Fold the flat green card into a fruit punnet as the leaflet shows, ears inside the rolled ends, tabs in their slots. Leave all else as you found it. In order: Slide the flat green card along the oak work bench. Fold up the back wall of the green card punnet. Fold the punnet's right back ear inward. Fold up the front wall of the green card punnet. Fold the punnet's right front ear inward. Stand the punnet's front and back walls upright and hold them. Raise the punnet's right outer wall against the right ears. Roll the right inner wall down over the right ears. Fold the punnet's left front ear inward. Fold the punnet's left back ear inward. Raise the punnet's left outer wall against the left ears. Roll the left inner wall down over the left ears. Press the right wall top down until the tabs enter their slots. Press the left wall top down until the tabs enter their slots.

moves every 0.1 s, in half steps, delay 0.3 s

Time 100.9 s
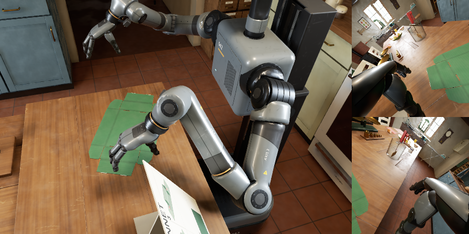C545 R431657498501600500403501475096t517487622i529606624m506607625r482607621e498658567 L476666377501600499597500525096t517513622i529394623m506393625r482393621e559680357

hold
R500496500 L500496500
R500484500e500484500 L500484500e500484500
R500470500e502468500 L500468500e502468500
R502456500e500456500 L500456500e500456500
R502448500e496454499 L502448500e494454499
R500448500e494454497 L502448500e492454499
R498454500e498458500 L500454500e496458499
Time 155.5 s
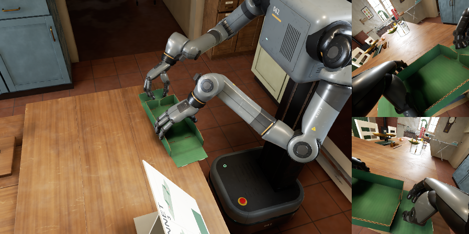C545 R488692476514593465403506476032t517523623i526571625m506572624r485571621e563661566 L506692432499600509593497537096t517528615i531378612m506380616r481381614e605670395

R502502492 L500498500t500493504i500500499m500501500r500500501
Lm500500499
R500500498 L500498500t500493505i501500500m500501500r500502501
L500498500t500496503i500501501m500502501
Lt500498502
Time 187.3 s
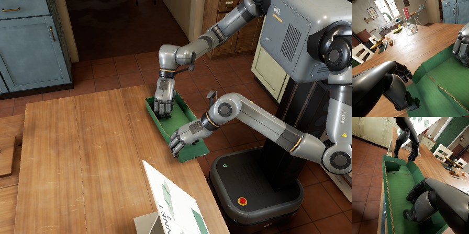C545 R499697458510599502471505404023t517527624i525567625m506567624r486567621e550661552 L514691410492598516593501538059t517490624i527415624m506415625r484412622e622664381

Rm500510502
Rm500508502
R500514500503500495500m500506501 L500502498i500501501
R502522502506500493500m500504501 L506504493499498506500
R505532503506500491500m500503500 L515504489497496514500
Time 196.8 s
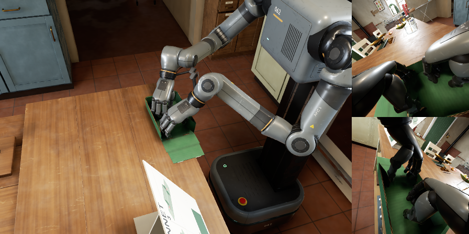C545 R497697456509599495458500409022t517527623i525567625m506566624r486567621e553664551 L504693434493599516586498551064t516493623i527411625m506415624r484414621e606674405

L507504459500510502500t500495500i500504501r500502500
L514504446500508500500t500489500i499508501m500503500
L517502442500506500500t500481499i499512500m500505499r500503500
L518500438500506500500t501478498i499514500m500508500
L518502436t500506500i500501500m500501500
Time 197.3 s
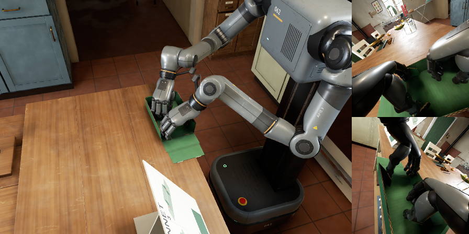C545 R497697456509599495458499409022t517527623i525567625m506566624r486567621e553664551 L506692428493598516589499546067t517493624i528409625m506412624r484412621e611673400

Rt500497501 L516502444500500502500e538490469
L513504458499500504500e536490477
L505504479
hold
Rm500520507
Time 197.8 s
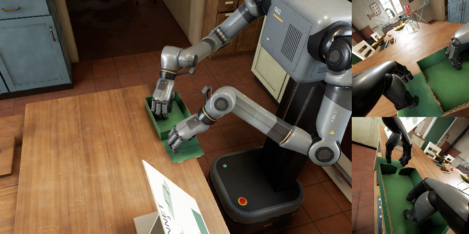C545 R497697456509599495458500409022t517527623i525567625m506566624r486567621e553664551 L513692413492598516590501544056t517488624i527417625m506415624r484415621e622671393

R492506498500500498500
hold
R494510499t500501500m500516504
R500514502m500511502
Rm500509501
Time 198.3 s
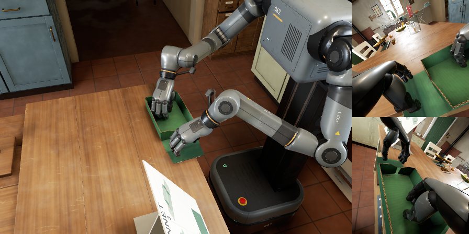C545 R496696456509599495458499409028t517525624i525567625m506573628r486567621e553664551 L513692412491598516590501544060t517491623i527416625m506415624r484415621e623671392

Rm500507501 L500502498500500502500
R500522502m500505501 L514502491497496514500
R501530504503500495500m500504501 L534502485492490525500
R503536507506502493500m500503501 L545500483491488533500
R502542509m500501501 L544500485490490535500
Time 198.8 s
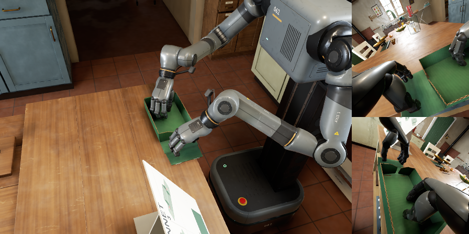C545 R496696456509599494458499409028t517526624i525567625m506575628r486567621e553664551 L514692412489598515590503544060t517491623i527416625m506415624r484415621e626671393

R502544509m500499502 L541504489490490535500
Rm500499502 L537506492492490537500
Rt500504499i500498499m500499500 L534506495494490538500
R504542511t501508498i500496499m500497499 L531506497494490538500e578482593
Rt501510498i500495499m500496499 L527506500493492531500
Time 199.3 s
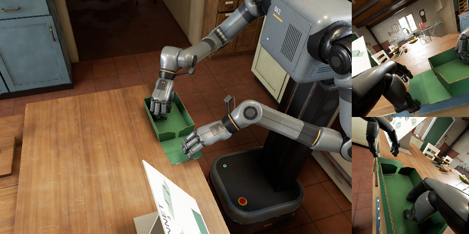C545 R496697455508599493457497410027t517526624i525567625m506573625r486567621e553664551 L525691408459591504580533551060t517491623i527416625m506415624r484415621e652668403

Rt501513497i500495499m500493499 L520508500495496523500
Rt502517495i499493498m500491499 L508508500
L500508500501500504500
Ri500497499
Rt500501500i500501500m500497501
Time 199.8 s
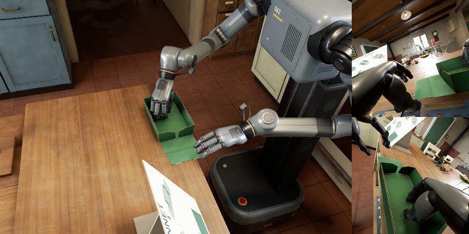C545 R496697456509599495457499409022t517530623i525561623m506575624r486567621e553663551 L532691407436577496564556552060t517491623i527416625m506415624r484415621e666664424

Rt498484505i501509503m500496504r500504502 L496502501
Rr500505502
Rt499486503i501509502m500495504r500506502 L494510501
Rt499488502i501507501m500495503 L488528499500502498500
Rt499488502r500503501 L484542500e485512484
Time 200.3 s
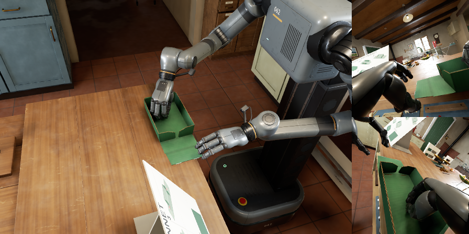C545 R496698455508600494458498409010t518538621i525561623m506569622r486564620e553664551 L532691407435576496563557553060t517491623i527416625m506415624r484415621e666664425

Rt498488502i500501500m500496503 L478548499e479514473
Rt498489502i500498500r500499500 L470540495
Rt498490502 L461522491
Rr500498499 L459508491
L467502493
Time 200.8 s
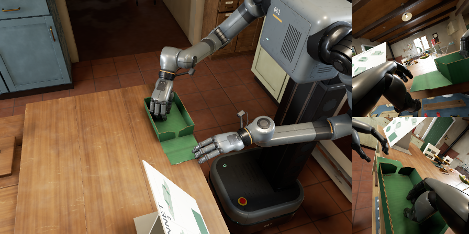C545 R496697455508599493458497410022t517529623i525569625m506566624r485569622e553664551 L529700407435576497564556552060t517491623i527416625m506415624r484415621e661667422

Rt498492501m500498502 L477498495
L488494497
Rt498492501 L496486501
L498476502
L496470501e503498497
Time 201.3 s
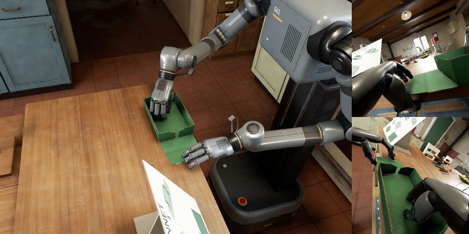C545 R495697455508599494457498410022t517527624i525567625m506566625r486567621e553664551 L521701404435576497564556552060t517491623i527416625m506415624r484415621e655670421

Rm500498502 L496464501e502498492
L495462503e502498484
L494460507
L493462511
Rm500499502 L493466513
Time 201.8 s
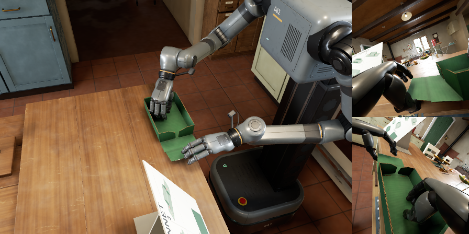C545 R495697455508599494457498410023t517527624i525567625m506566625r486567621e553664551 L521693404435576497564556552060t517492623i527416625m506415624r484415621e655670418

L492476510
hold
hold
hold
Rt499494501m500499501 L496500501
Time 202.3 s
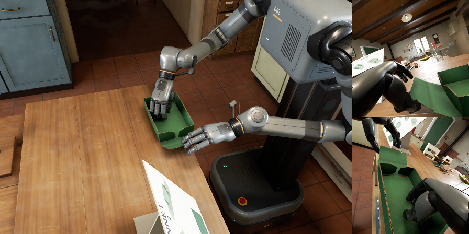C545 R496697455508599494457498410023t517526624i525567625m506566625r486567621e553664551 L520685407435576497564557552061t517492623i527416625m506415624r484415621e655670415

Lt500499500
L492492507500500498500
L490484510501500496500
L486476515501500494500
L483472521502500490500
Rm500498502 L480476524505500487500
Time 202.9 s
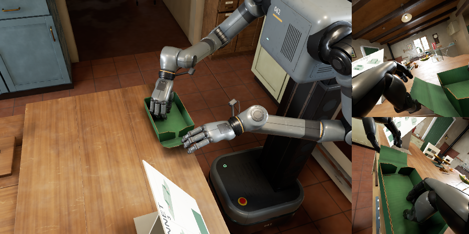C545 R496697455508599494457498410023t517527624i525567625m506567624r486567621e553664551 L520683407435576497564556552061t516492623i527416625m506415624r484415621e653670414

L476478525506500481500t501498501
Rm500497502 L472484526508500475500
L469488528510502474500e422518491
L472494523510502472500e423514495
L478498516509502469500t500500499i500501500m500502501r500502500e426510502
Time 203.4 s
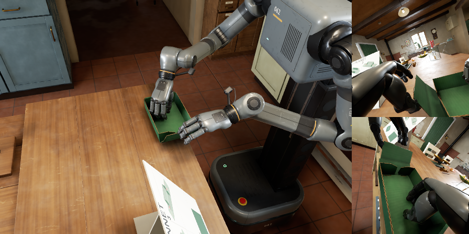C545 R496697455508599494457498410023t517527624i525567625m506567624r486567621e553664551 L517677412443582500569548555061t516492624i527416625m506415624r484415621e645673412

L481504510507504469500m500501500e430506501
L484510509505506468500t500494500i500505500m500503500r500503500e435502498
L487512505501508467500t501485499i499510499m500506499e436496482
Rt499494501 L487512505501512469500t501482498i499511499m500507499r500503500e439494478
L489510502500514471500t500502500i500499500m500501500r500502500e446492484
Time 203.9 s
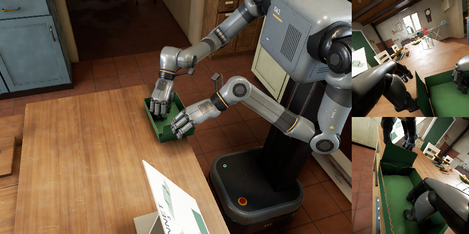C545 R496697455508599494457498410023t517527624i525567625m506567625r486567621e553664551 L512677417469595509580521556058t517490623i527416625m506416625r484416621e623676411

L492506500500516471500i500496501m500499501r500502500
L492502500502522474500t500513501
Rt499495501 L494502501504528474500t500505500i500499500m500501500r500501500
L496502499505532477500t500501500m500501500r500501500
L498502498506534481500t500498500i500501499r500501500
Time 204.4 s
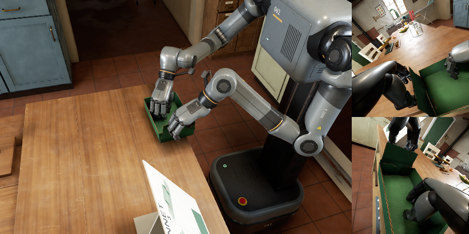C545 R496697455508599494457498410023t517527624i525567625m506567625r486567621e553664551 L511679418497599512589497545048t517485624i526421625m506420625r484419621e609674406

L498502498506534483500m500501500r500501500
Rm500497501 L498502498508534483500t500498500i500501500r500501500
L498504498510534484500t500496500i500502500r500501500
L498504498510534484500t500492499i500504500m500502500r500501500
L498502498512532484500t500492499i500505500m500503500
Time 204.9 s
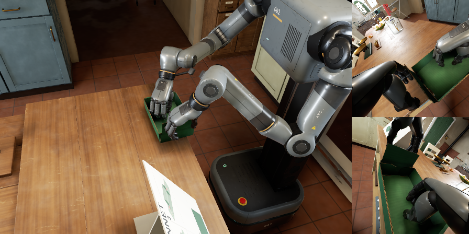C545 R496697455508599494457498410023t517527624i525567625m506567625r486567621e553664551 L512679418520597515596478515049t517486624i526422624m506421625r485421621e601671402

L500502500513532487500t500501500i500499500m500501500e478484479
L500502500513530489500i500497500m500499500e484480464
Rt500495501 L498502498510524490500i500496500e489478459
L496502501506512493500i500497500e492484470
L494502509503504497500t500501500e496490481
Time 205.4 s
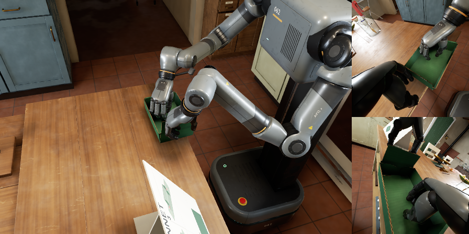C545 R496697455508599494457498410023t517527624i525567625m506567625r486567621e553664551 L514679417538591516592465482040t517481623i526425624m506423625r485422621e595667397

L489502520e496490483
L485500529e492486482
L485500531500500500500e488490491
L484502533
Rt500496501 L484504533i500498501
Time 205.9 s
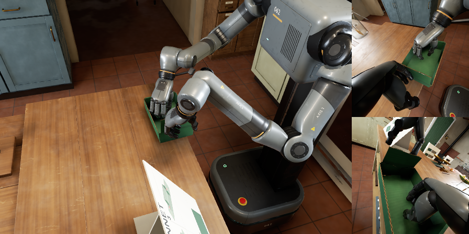C545 R496697455508599494458498409023t517527624i525567625m506567625r486567621e553664551 L513679419543589516589462473046t517484623i526421624m506422625r485422621e593663390

L485504529
L487504524
L488504516i500497500
L492502508
hold
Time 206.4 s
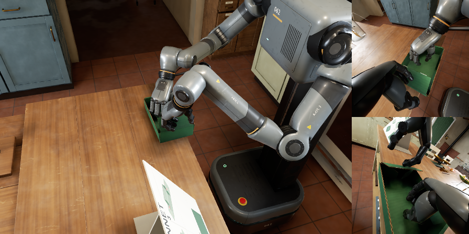C545 R496697455508599494458498409023t517527624i525567625m506567625r486567621e552664551 L511679427543589516589462473045t517484623i526423625m506422625r485422621e589663392

Rm500496501
hold
hold
hold
hold
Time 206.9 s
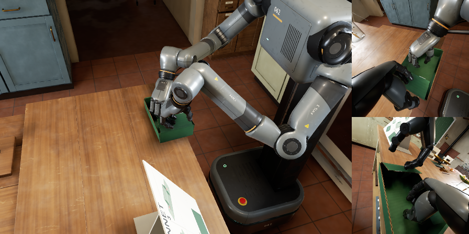C545 R496697455508599494458498409023t517527624i525567625m506567625r486567621e553664551 L510679429543589517589463473045t517484623i526422625m506422625r485422621e589662393

L496504501
hold
hold
L490504510
L485504519
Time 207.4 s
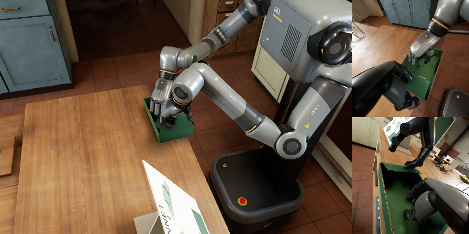C545 R496697455508599494458498409023t517527624i525567625m506567625r486567621e552664551 L510679429543589517589463473045t517484623i526422625m506422625r485422621e589663393

L485504521
Rt500496500m500495501 L488504516500502500500
L493504505
L497504497
L497508497
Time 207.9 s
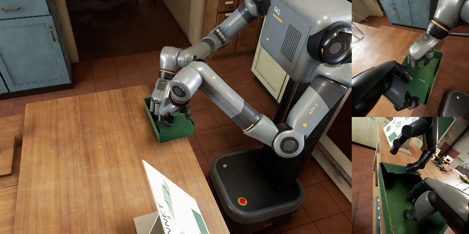C545 R496697455508599494458498409023t517527624i525567625m506567625r486567621e552664551 L508679432543589516589462473046t517484623i526422625m506422624r485422621e587662394

L496514501
L495520503500500498500i500501500
L497522503501500496500t500503500i500499500m500498500r500497501
Rt500497501 L499522504502500492500m500498500r500496501
L503522505503500488500i500499500r500494501
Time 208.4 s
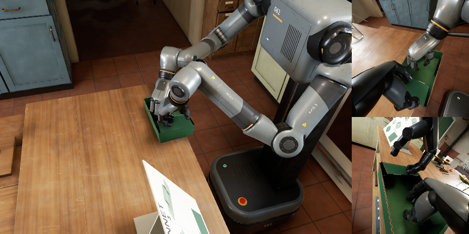C545 R496697455508599494458498409024t517526623i525567625m506567624r486567621e553664551 L508680432542589516589463472046t517484623i527421625m506422624r485423620e587662394

L502518502
Rt500497501 Lr500495501
R505540513508502492500t500498501
hold
hold
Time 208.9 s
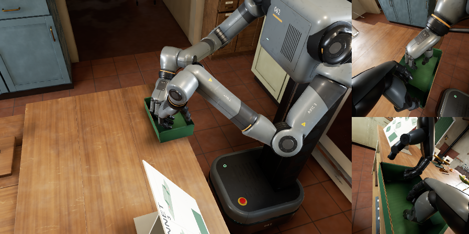C545 R496697455508599494458498409023t517527623i525567625m506567625r486567621e553664551 L508684433546587517587459472050t517486623i527420625m506420625r484420621e587663395

hold
L497508497505504495500r500499500
L495514497510510492500
Rm500495500 L493514496511512494500r500501500
Rt500498500 L493512496509510498500
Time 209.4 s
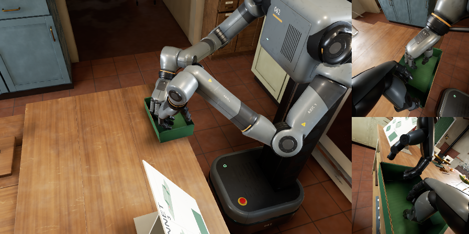C545 R496697455508600494458498409023t517527624i525567625m506567625r486567621e552664550 L508684433547587517587459471050t517487623i527420625m506420625r484418621e587662395

L493512496504508501500
L493512496502504502500r500501500
L495518497500500502500
L497524497496494499500
L495524497495490497500r500501499
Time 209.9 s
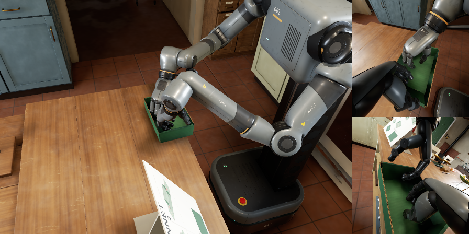C545 R496697455508600495458499409023t517527623i525567625m506567624r486567621e552664550 L508686432550584519583460460050t517487623i527420625m506420625r484419621e586662395

L495520497493486496500t500499500
L497520493489480495500
L497522487485476493500t500496500
L498522481485472493500i500502500m500501500r500504500
Rm500495501 L497522477485472493500t502490500i500504500m500502500r501506501
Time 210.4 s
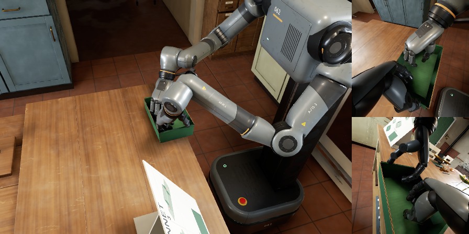C545 R496697455508600494457498410022t517528623i525567625m506567624r486567621e553664550 L507689431549585519585458468054t516490623i527420625m506420625r484420621e587662395

R502540509 L498522473489476494500
Rt500495501 L500522473
R503540507
Rt500494502m500497502 L501522476497490495500
Lt503491501i500499500
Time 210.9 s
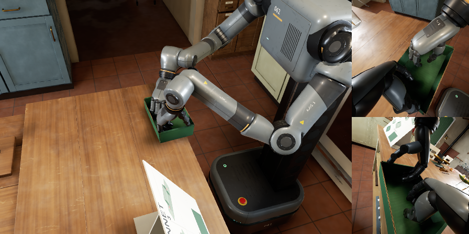C545 R496697456508599494457498410020t517529623i525567625m506565624r486567621e553664551 L507690432549585518587453485054t514493623i526423625m506422624r485420622e586663396

Rt500493502 Lt502492501m500499500
R503540507m500500502 Lt502493500i500498500
Rt499492501m500501502 L503520476
R503540507m500502503 L503516476t502490500i500501500
Rt499491501m500503503 L503510476497490495500t501489500m500501500
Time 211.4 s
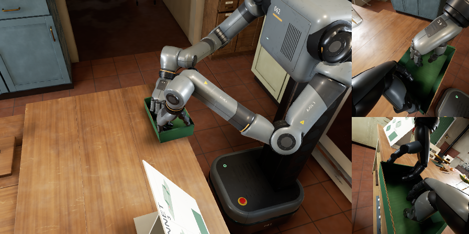C545 R496697456509599495457499410018t517530623i525567625m506563624r486567621e552664550 L507690431549585518587453486054t515492624i526423625m506422624r485420622e586663396

Rm500504503 L501504478t501491500
R502540511m500505503 L500502480t501493500
Rt499491501m500506503 L498508483494490499500t500495500i500499500m500499500
L495514485t500497500i500498500
Rm500506504 L495520485t501498500
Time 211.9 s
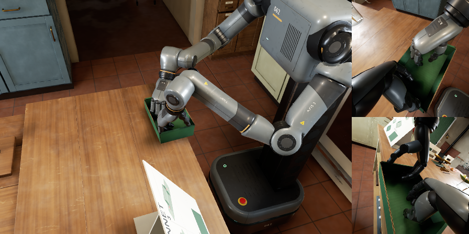C545 R496697455509599495458499409020t517529623i525567625m506563624r486567621e552664550 L508689430550584519587452487050t517489624i526423625m506422624r484419622e587663395

R499538512t499490502m500506504 L497522485
Rt498490502m500507504 Lt501497500i500499500
L500522484t501494500
Lt501492500i500501500m500501500
Rt498490502 Lt501491500i500502500
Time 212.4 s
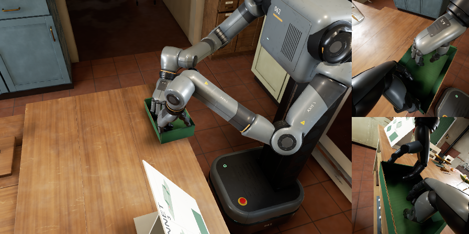C545 R497697455509599495458499409021t517528623i525567625m506565624r486567621e553664550 L507690430549585519587452489054t516492623i526422625m506421625r485421622e586663396

Rm500506504 Lt501490500
Rt498489502
L500522484t501492500
R496540509m500506504 L502526484500498498500t501493500i500499500m500499500
Rt498488501m500507504 L502528484504502499500t501494500
L503528488506506499500i500498500
L502528490506508501500
Rm500507505 L501528494506508501500t499492501i500500499
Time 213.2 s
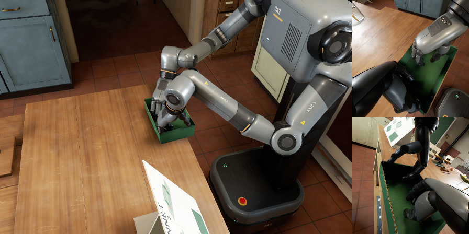C545 R497697456509599495457499410021t517529624i525567625m506566624r486567621e553664550 L507690430549585519587452487054t517492623i526423625m506422624r485421622e587663395

Rt498489501m500508505 L500528498508510502500t498489500i500502500m500501500
L500528500508510502500t498488500r500503499
R498540510m500509505 L500528500506508501500
R497540512t498492501m500510505 L500528502505506503500
L500522502503504503500t496488500r500499500
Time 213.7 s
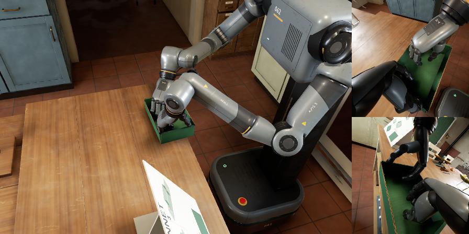C545 R497697455509599495457499410023t517526623i525567625m506565624r486567621e552664550 L508690430550585519586455477056t521494623i526423625m506421625r485425622e587662395

Rt499493501m500511505 L498510502502500502500t496490500i500498500m500499500r500496500
Rt499494501 L496498501t496494500i501495500m500496500r499494500
Rm500512505 L494486501t497497500i501494500m500495500r499492500
Rt499495501 L494474501499500504500t497498500
R498540510t499496501 L494466499501500504500r500496500
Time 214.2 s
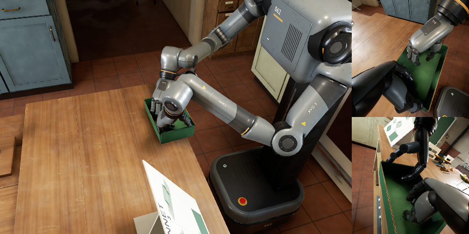C545 R497697455509599495457499410024t517525623i525567625m506565624r486567621e553664551 L508690430551584519585455474054t520492623i526423625m506421624r485424621e586662395

Rm500513505 L495462497502500511500r500498500
Rt499497501 L498456491502498521500
Rm500513505 L500454490500496527500t501500500
Rt499497501m500514505 L500462490501496525500
Rt499497501 L497478493500498518500
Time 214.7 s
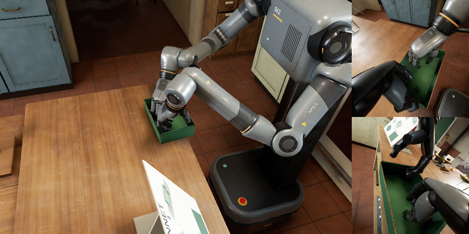C545 R497697455509599495457499410024t517525624i525567625m506565624r486567621e553664551 L508681430544587520588461474056t516489623i527417625m506417624r484417621e588662393

Rt499497501 L495494497
Rt499497501 L492502498
Rm500514505
Rt499497500
R498538508 L495504497
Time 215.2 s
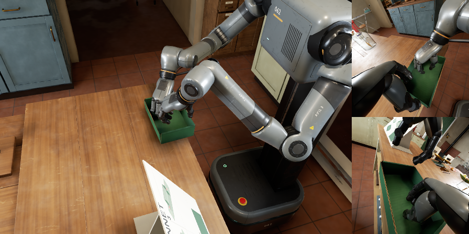C545 R497697456509599495457500410023t517526624i525567625m506566624r486567621e553664551 L508673428528594520594477476056t517489623i527417625m506417624r484417621e592664392

R499530506t500498500 L497502493500498500500
R499522504 L505498487498494502500
R500512502 L513492478497492503500
R500502500t500500499 L519486471497490505500
R500494500t500502500m500514505 L524484466496486507500
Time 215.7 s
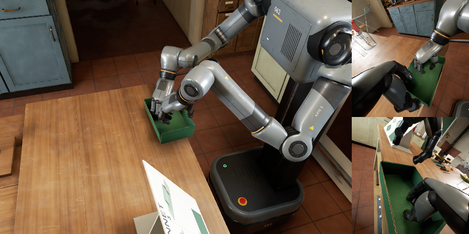C545 R497697456509599496457500410024t516526624i525567625m506566624r486567621e553664551 L508673427528594521595477477056t517489623i527417625m506417624r484417621e594664391

R501490496503496497500 L526482465496486507500
R502492490503490497500 L529482463496486507500
R502494480505482497500t500501500m500496499 L528482465496486507500
R505496468509474496500m500490497 L525482469498488508500
R502498466509472496500m500489496 L521486472499490506500
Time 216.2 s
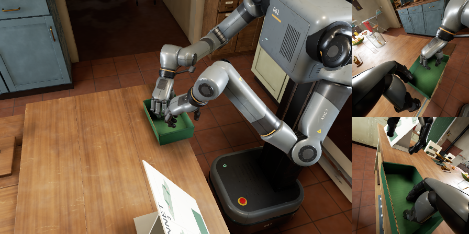C545 R497695455512599498459503409030t517526624i525567625m506579630r486567621e550663550 L514668419519596520598483489056t517489623i527417625m506417624r484417621e603666388

R494502472505482497500m500492497 L517490479497492503500
R486502480502492498500m500495498 L511494486498494502500
R479500485 L505498495
R471502485m500499499
R467502484 L500500500
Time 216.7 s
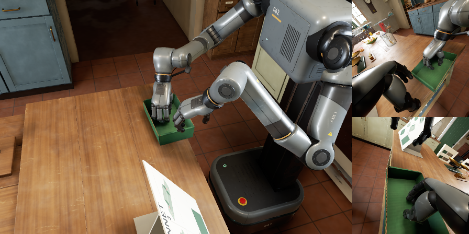C545 R497695448514599506477509403024t517527624i525567625m506568626r486567621e542659542 L520664412512597519599488499056t517489623i527417625m506417624r484417621e609667387

R472502486
R481502492
R490498498
R501490504
R508478510
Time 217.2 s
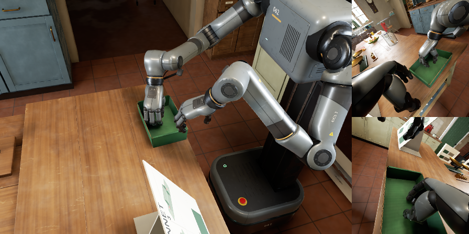C545 R489695445514599506477510403023t517527624i525567625m506566625r486567621e538656536 L520664411512597519599488499056t517489623i527417625m506417624r484417621e609667386

R510466512
R507456514
R505452515
R504456517
R500468520501502496500
